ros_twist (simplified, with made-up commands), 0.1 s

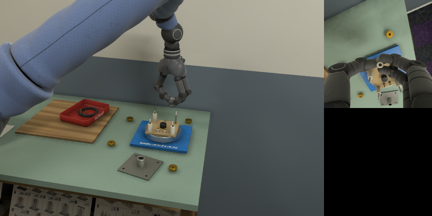R 517 -760 103, -2 -3 -100, -72 -69 4, 2, tips 0 -13 158, 15 11 160, -15 10 160. Base. Camera -599 -508 620, 89 -17 -43, -17 -98 4

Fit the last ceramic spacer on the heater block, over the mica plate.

twist: {linear: {x: -0.144, y: -0.008, z: 0.047}, angular: {x: -0.06, y: 0.04, z: -0.25}}
gripper: {position: 0.000}
thumb: {thumb_x: 0.000, thumb_y: 0.012, thumb_z: -0.010}
index: {index_x: 0.000, index_y: -0.012, index_z: -0.008}
middle: {middle_x: 0.000, middle_y: -0.014, middle_z: -0.012}
cmd_vel: {linear: {x: 0.001, y: 0.000}, angular: {z: 0.01}}
